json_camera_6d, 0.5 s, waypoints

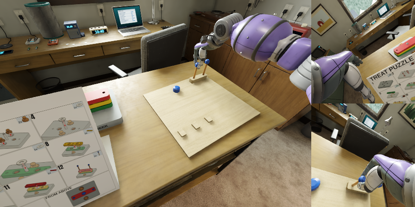R 211 -198 654, 0 70 71, -24 -69 68, 9, tips 15 28 124, 16 60 125, 6 44 68, -10 40 60. L -512 34 97, 0 70 71, 46 63 -62, 96, tips 15 12 123, 21 -106 124, 4 -106 125, -13 -107 122. Base. Head -27 45. Camera 440, 0 -70 -71
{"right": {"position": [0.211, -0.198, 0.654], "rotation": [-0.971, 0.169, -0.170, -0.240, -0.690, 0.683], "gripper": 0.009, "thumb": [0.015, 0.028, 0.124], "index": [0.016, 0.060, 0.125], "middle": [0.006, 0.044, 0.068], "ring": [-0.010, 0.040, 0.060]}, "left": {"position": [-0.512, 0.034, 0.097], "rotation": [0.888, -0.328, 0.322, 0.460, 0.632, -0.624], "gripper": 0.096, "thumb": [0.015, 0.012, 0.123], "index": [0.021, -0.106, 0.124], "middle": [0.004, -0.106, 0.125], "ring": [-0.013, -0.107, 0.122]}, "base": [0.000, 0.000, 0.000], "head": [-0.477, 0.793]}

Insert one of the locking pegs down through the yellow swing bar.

{"right": {"position": [0.209, -0.216, 0.634], "rotation": [-0.971, 0.169, -0.170, -0.239, -0.690, 0.683], "gripper": 0.000, "thumb": [0.017, 0.043, 0.120], "index": [0.017, 0.047, 0.121], "middle": [0.007, 0.044, 0.063], "ring": [-0.010, 0.041, 0.057]}, "left": {"position": [-0.512, 0.034, 0.097], "rotation": [0.888, -0.328, 0.322, 0.460, 0.632, -0.624], "gripper": 0.096, "thumb": [0.015, 0.012, 0.123], "index": [0.021, -0.106, 0.124], "middle": [0.004, -0.106, 0.125], "ring": [-0.013, -0.107, 0.122]}, "base": [0.000, 0.000, 0.000], "head": [-0.478, 0.793]}
